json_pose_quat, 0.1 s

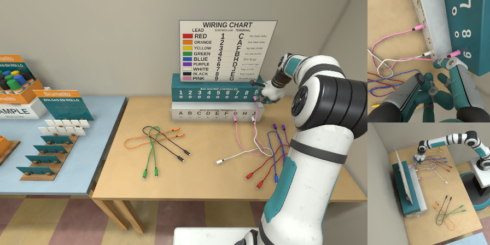R 695 -214 1019, 28 0 -96, 30 -95 9, 24, tips 0 23 108, 27 -8 147, 17 23 147, 4 -6 127, 22 9 82. Base. Head 0 45. Camera 25 186 1557, 71 0 -71, 0 -100 0
{"arm": {"position": [0.695, -0.214, 1.019], "rotation": [0.022, 0.978, 0.156, 0.139], "gripper": 0.024, "thumb": [0.000, 0.023, 0.108], "index": [0.027, -0.008, 0.147], "middle": [0.017, 0.023, 0.147], "ring": [0.004, -0.006, 0.127], "little": [0.022, 0.009, 0.082]}, "base": [0.000, 0.000, 0.000], "head": [0.001, 0.785]}

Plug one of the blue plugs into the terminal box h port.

{"arm": {"position": [0.662, -0.214, 1.015], "rotation": [0.018, 0.972, 0.189, 0.141], "gripper": 0.033, "thumb": [0.000, 0.028, 0.100], "ring": [0.009, -0.013, 0.115], "little": [0.020, 0.007, 0.093]}}
